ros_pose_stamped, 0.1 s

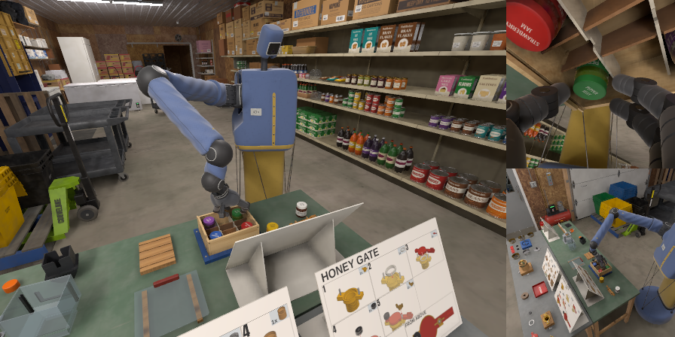R 725 -145 892, -51 17 -84, -16 -98 -10, 46, tips 0 -35 176, 15 34 178, -15 34 178. Base. Camera 1524 -39 1485, -90 -3 -44, -2 100 -2
pose: {position: {x: 0.7253, y: -0.1455, z: 0.8915}, orientation: {x: -0.957, y: 0.064, z: 0.274, w: 0.072}}
gripper: {position: 0.0461}
thumb: {thumb_x: 0.0000, thumb_y: -0.0348, thumb_z: 0.1763}
index: {index_x: 0.0152, index_y: 0.0336, index_z: 0.1781}
middle: {middle_x: -0.0152, middle_y: 0.0340, middle_z: 0.1780}
base: {forward: 0.0000, left: 0.0000, turn_left: 0.000}

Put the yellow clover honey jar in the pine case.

pose: {position: {x: 0.7254, y: -0.1453, z: 0.8967}, orientation: {x: -0.960, y: 0.069, z: 0.264, w: 0.067}}
gripper: {position: 0.0495}
thumb: {thumb_x: 0.0000, thumb_y: -0.0378, thumb_z: 0.1763}
index: {index_x: 0.0152, index_y: 0.0366, index_z: 0.1781}
middle: {middle_x: -0.0152, middle_y: 0.0370, middle_z: 0.1779}
